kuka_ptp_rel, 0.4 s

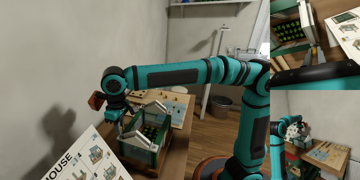R joints -25 6 86 0 89 31, 657 275 182, 0 -1 -100, 10 99 -1, 17. Camera 423 697 620, 31 -83 -47, -94 -33 -4

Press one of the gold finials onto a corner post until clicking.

PTP_REL {A1 -0.01, A2 -0.21, A3 2.01, A4 -0.03, A5 -1.72, A6 -0.48}
GRIP(0.0)
